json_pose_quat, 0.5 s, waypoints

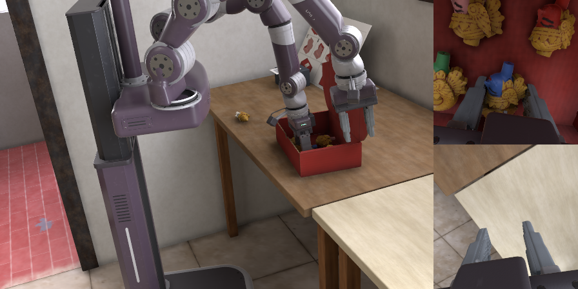R 486 -343 221, 13 -1 -99, 99 -7 13, 45. L 426 -6 18, 11 -5 -99, 8 -100 6, 51. Base. Camera 122 -1425 754, 2 90 -43, 99 -8 -11
{"right": {"position": [0.486, -0.343, 0.221], "rotation": [0.048, 0.731, 0.679, 0.047], "gripper": 0.045}, "left": {"position": [0.426, -0.006, 0.018], "rotation": [0.026, 0.997, 0.040, 0.055], "gripper": 0.051}, "base": [0.000, 0.000, 0.000]}

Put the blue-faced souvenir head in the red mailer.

{"right": {"position": [0.486, -0.342, 0.221], "rotation": [0.047, 0.734, 0.676, 0.047]}, "left": {"rotation": [0.022, 0.997, 0.044, 0.059], "gripper": 0.062}}
